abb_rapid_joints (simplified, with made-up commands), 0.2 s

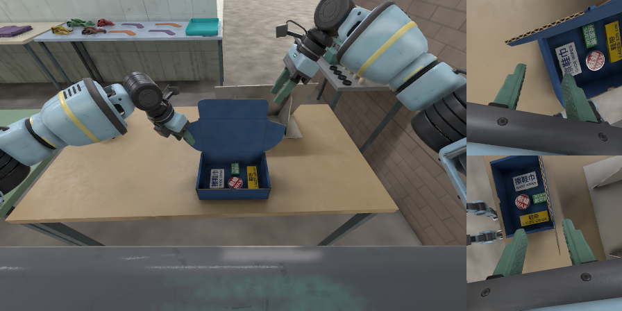R joints 98 25 -70 61 102 -92 -52, 579 -129 1158, -2 45 -89, 100 1 -2, 46. L joints 84 39 -75 93 77 -77 23, 535 162 1020, 22 -24 -94, -51 -85 10, 46. Torso joints 512. Base. Head 0 49. Camera 98 1 1434, 66 0 -75, 0 -100 0
T_ROB_R: MoveAbsJ [97.9,24.9,-69.6,61.3,101.7,-91.8,-52.0], v10, fine, tool0;
T_ROB_R: g_MoveTo 45.7;
T_ROB_L: MoveAbsJ [84.3,38.8,-75.5,93.4,77.4,-76.8,22.7], v10, fine, tool0;
T_ROB_L: g_MoveTo 46.3;
Set_torso [512.0];
Set_base [0.0,0.0,0.0];
Set_head [-0.1,48.8];

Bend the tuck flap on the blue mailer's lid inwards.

T_ROB_R: MoveAbsJ [95.9,20.8,-69.7,57.4,99.9,-88.4,-52.9], v200, fine, tool0;
T_ROB_L: MoveAbsJ [84.1,42.5,-70.9,87.7,87.2,-75.2,-5.2], v300, fine, tool0;
Set_head [-0.1,48.7];
